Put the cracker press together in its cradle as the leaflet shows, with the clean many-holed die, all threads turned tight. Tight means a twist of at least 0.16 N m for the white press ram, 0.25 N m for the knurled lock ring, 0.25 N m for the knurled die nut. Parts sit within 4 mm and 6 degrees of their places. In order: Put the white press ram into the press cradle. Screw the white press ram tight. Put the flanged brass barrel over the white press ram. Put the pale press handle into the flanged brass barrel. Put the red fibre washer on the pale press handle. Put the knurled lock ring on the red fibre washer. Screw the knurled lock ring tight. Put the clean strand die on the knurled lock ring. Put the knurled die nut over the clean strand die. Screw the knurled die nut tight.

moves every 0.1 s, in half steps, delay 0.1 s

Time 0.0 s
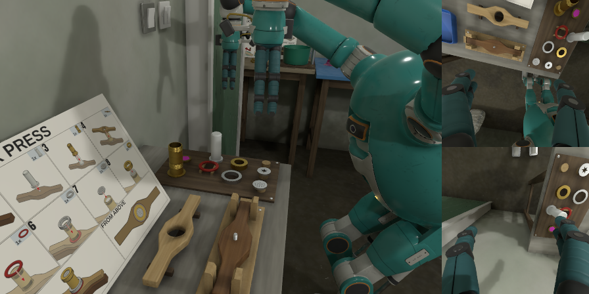C527 R508563499500600500495500400126t500425646i512574647m488574647e557518554 L520543393501600500506500600126t500575645i512426647m488426647e571511347

hold
R500494500 L500494500e494506497
R502478499e497496502 L503478501e484510495
R502460499501500502500e496488500 L503462501501500502500e479502496
R501448502e499474498 L502450499e482488501
R501438502499500503500e504464495 L502440499e490472506
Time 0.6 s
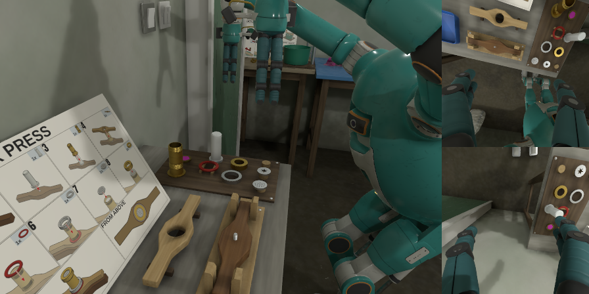C527 R508555499499600500495500400126t500425646i512574647m488574647e557514554 L521534393500600500506500600126t500575645i512426647m488426647e568511346

R502448499e503466494 L503448501e498464505
R502456499e505466493 L503456501500500500500e505460504
R500466500e505468493 L500466500e505464502
R498472501e505470493 L497472499e504464502
R496486500501500497500e505474493 L496484500e507464501
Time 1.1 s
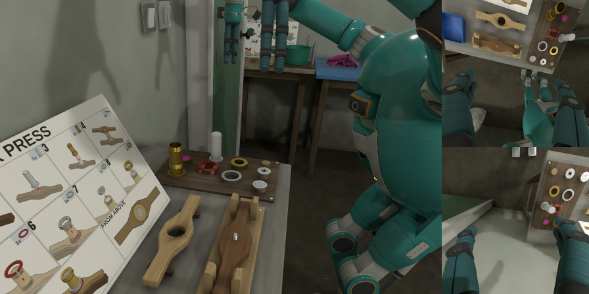C527 R508542499498600500495500400126t500425646i512574647m488574647e558505552 L521522393500600500506500600126t500575645i512426647m488426647e568500348

R496504500500500496500e500498496 L494502501499500498500
R497512499
L497506499
hold
hold
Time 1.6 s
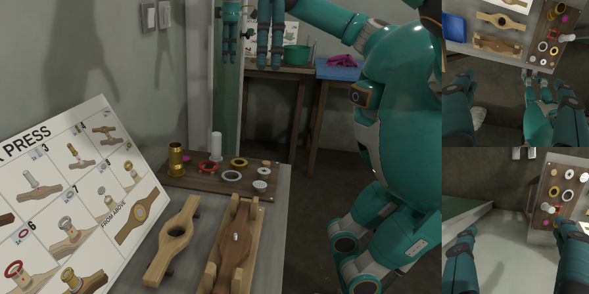C527 R508543499500600500495500400126t500425646i512574647m488574647e558505551 L520523393501600500506500600126t500575645i512426647m488426647e568499348

R503498501 L498506513500490500500t500495500i500505500m500505500e500492504
R500498504e506488503 L491520528500478500500t500488500i500512500m500512500e499486510
R501500506e509486504 L485536550500460500500t500488500i500512500m500512500e488492519
R502500508e508490507 L481552568502444499500t500490500i500511500m500511500e470504528
R503498510 L477566584503438501500t500493500i500511500m500511500e462506538
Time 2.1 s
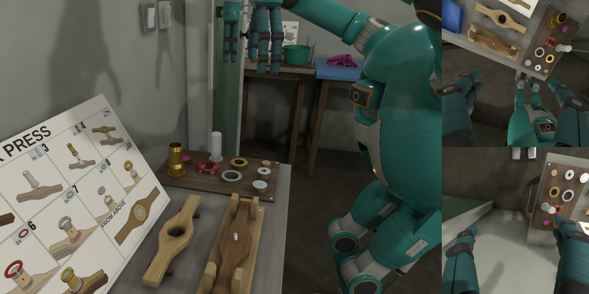C527 R508544500500600500495500400126t500425646i512574647m488574647e559503552 L518530403501600500477500597106t500562646i512439647m488439647e565498352

R504496511 L473574594501434502500t500495500i500511500m500511500
R503500514 L473576598500434500500t500495500i500511500m500511500
R503500514 L472578601500432500500t500494500i500511500m500511500
R503500514 L473576598503432501500t500492500i500511500m500511500
R506498515 L473576598503432501500t500492500i500511500m500511500
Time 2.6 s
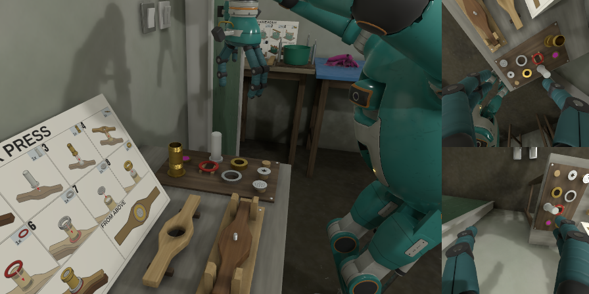C527 R509543503500600500495500400126t500425646i512574647m488574647e561502555 L510551430501600500424501565080t500553646i512456647m488456647e552501369

R506498515 L473576598501434502500t500491500i500512500m500512500
R503500514 L473576598500432500500t500491500i500512500m500512500
R503500514 L475572590502432499500t500491500i500505500m500505500
R504500511 L478568579503434501500t500491500i500506500m500506500
R505498509 L482562561501436502500t500489500
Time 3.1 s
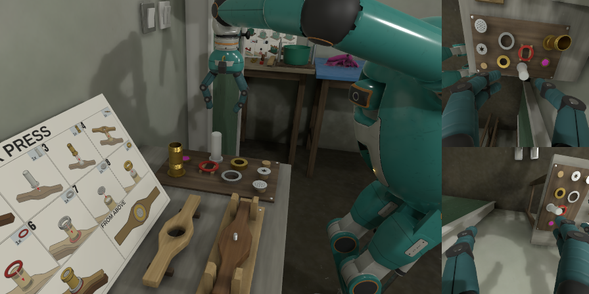C527 R511543507500600500495499400126t500425646i512574647m488574647e563503558 L503572455501600500400501507054t500540646i512469647m488469647e542509392

R502498508 L488552544500440500500t500499499i500502499m500502499
R501500506 L493538525500456500500t500491498i500509498m500509498
R502500503 L497524511501474502500t500496500i500501500m500501500
L498512501501488502500t500495500
Lt500496500i500501500m500501500
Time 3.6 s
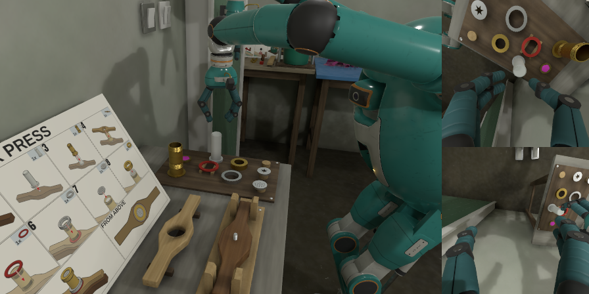C527 R511543509500600499495499400126t500425646i512574647m488574647e564503560 L501581461500600500404500472040t500531645i512474646m488474646e540514399

L500502500500498500500t500499500i500498500m500498500
hold
hold
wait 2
L497510499
L494522497
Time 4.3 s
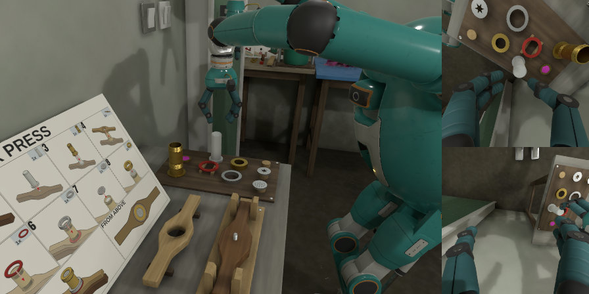C527 R511543509500600500495500400126t500425646i512574647m488574647e564503560 L501582461500600500404500471040t500529645i512472646m488472646e540514399

L494538497
L494548497
L496548498
L497538499
L500526500
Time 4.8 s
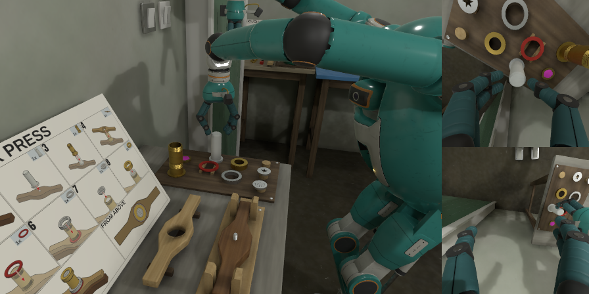C527 R511543509500600500495500400126t500425646i512574647m488574647e564503559 L499593461500600500404500471040t500529645i512472646m488472646e539521399

L500518500
hold
hold
hold
Lt500495500i500505500m500504500
hold
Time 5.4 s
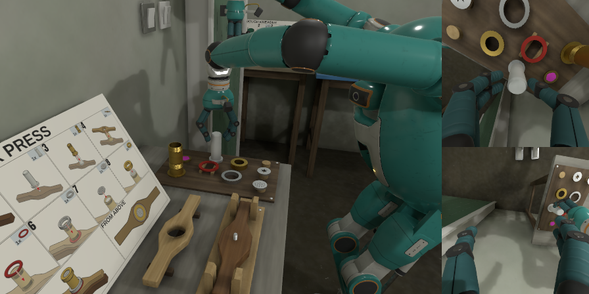C527 R511543509500600500495500400126t500425646i512574647m488574647e564503560 L499596461500600500404500471040t500529645i512472646m488472646e539522400

Lt500495500m500504500
Lt500495500i500504500m500504500
Lt500495500i500504500m500504500
Lt500495500i500504500m500504500
Lt500498500i500504500m500504500
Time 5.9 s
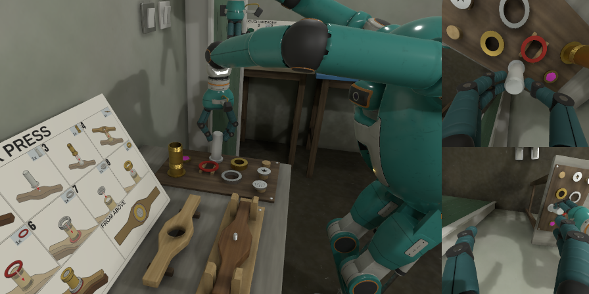C527 R511543509500600500495500400126t500425646i512574647m488574647e564503560 L499596461500600500404500471026t500522645i512479646m488478646e539522400

Lt500501500i500499500m500504500
Lt500496499i500502500m500501500
Lt500491497i500505498m500503498
Lt500488496i500507498m500505498
Lt500492497i500506498m500505498
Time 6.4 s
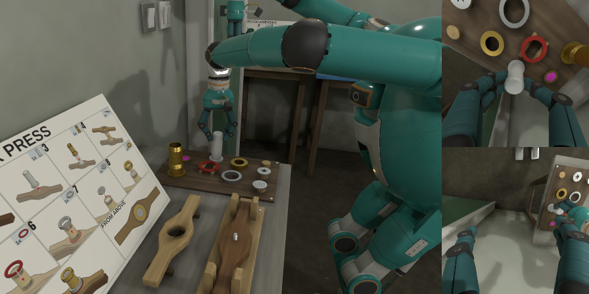C527 R511543509500600500495500400126t500425646i512574647m488574647e564503560 L499596461500600500404500471024t500520645i512480647m488479646e539522400

L500492500m500506499
L500478500i500507498
L500458500502496499500t500492497
L500436500502488499500m500506498
L501428493500474500500
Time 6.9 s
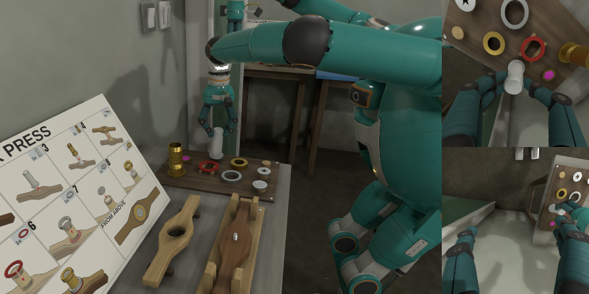C527 R511543509500600500495499400126t500425646i512574647m488574647e564503560 L499589461500600501405501469023t500520645i512480646m488480647e540518399

L500434484500458500500t500491497i500508498m500507498
L502454462499448498500t500490497m500508498
L501472433500444500500
L504488406500444500500e518474423
L506496389500442500500i500509497e527478409
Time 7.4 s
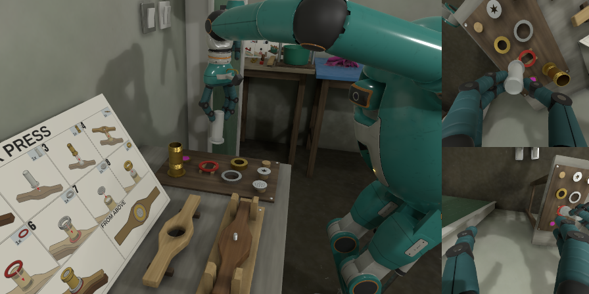C527 R511543509500600499495499400126t500425646i512574647m488574647e564503560 L500576450499600501427500431023t500520645i512480647m488480646e543509386

L505500380501442497500e531484409
L504502378501444497500
L504500378500442500500
L507500379499442498500
L506500377499442498500
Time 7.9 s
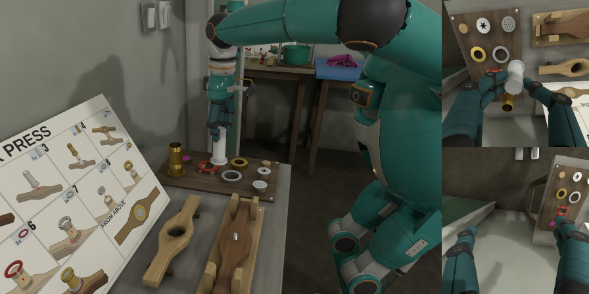C527 R511543509500600499495499400126t500425646i512574647m488574647e564503560 L501576417500600501474501403022t500520645i512480646m488480646e554506361

L506502377499442498500
L506506377499442498500
L505510380500444500500
L504510385498444501500e545504454
L504512394497442499500e539498467
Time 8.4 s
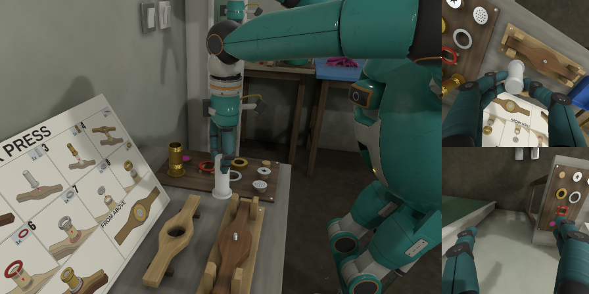C527 R511543509500600499495499400126t500425646i512574647m488574647e564503560 L502578383500600501529501404022t500520645i512480646m488480646e567507344

L504510410499444498500
L504508429500446500500
L503506448500456500500
L502504467500470500500
L501502481498484501500
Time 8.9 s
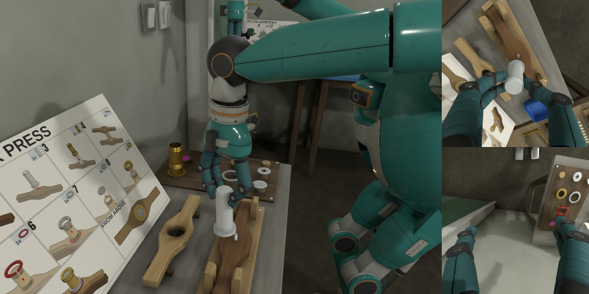C527 R511543508500600499495499400126t500425646i512574647m488574647e564503560 L503581363500600501570501429022t500520645i512480646m488480646e573508339

L501500493498494501500
L499500498
hold
hold
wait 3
L507502508
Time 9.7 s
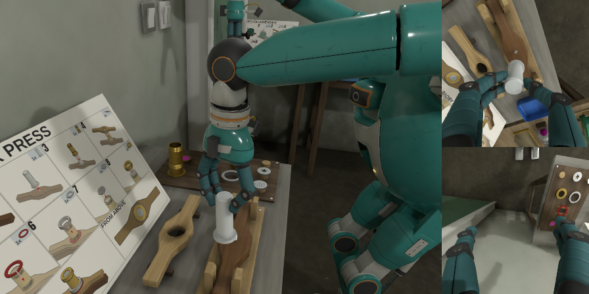C527 R511543509500600500495500400126t500425646i512574647m488574647e564503560 L503581361500600500573500432022t500520645i512480646m488480646e573508339

L515504514503502501500
L522506522502502503500
R500500500 L525508527502504503500
L520512523
L514514517501504502500
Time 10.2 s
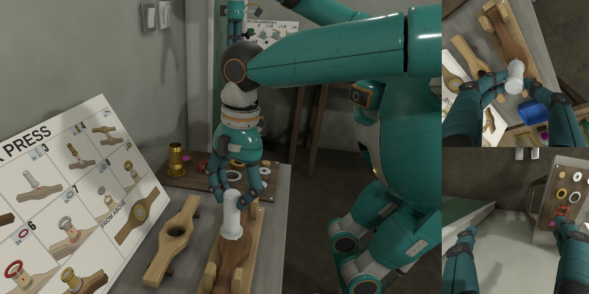C527 R511543509500600499495499400126t500425646i512574647m488574647e564503559 L508583367498600502572503430022t500520645i512480646m488480646e576508337

L509512508501504502500
L505510504
L503506501503500501500
L500502500
hold
